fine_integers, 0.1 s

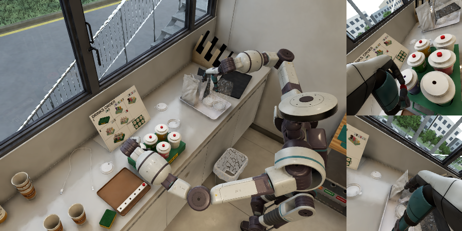R 583 -470 340, 0 -1 -100, 77 -64 0, 116, tips 21 -10 153, 30 126 155, 6 126 155. L 914 120 183, 1 -6 -100, -36 93 -6, 4, tips 24 -39 133, 27 -72 136, 9 -55 81. Base. Camera 431 1090 1579, 18 -68 -71, -96 -27 1
58316,-46987,33951,28372,13377,-109,11614,2121,-1046,15286,3016,12585,15468,587,12632,15453,91379,12045,18277,5803,-30850,998,397,2389,-3909,13312,2686,-7207,13557,889,-5484,8112,0,0,0

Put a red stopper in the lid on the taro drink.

58319,-47006,33944,28382,13385,-89,11617,2087,-1020,15284,3009,12570,15469,539,12663,15442,92901,7798,19057,5828,-30905,1007,0,2419,-4252,13209,2712,-6917,13422,892,-5483,8125,-5,-10,2
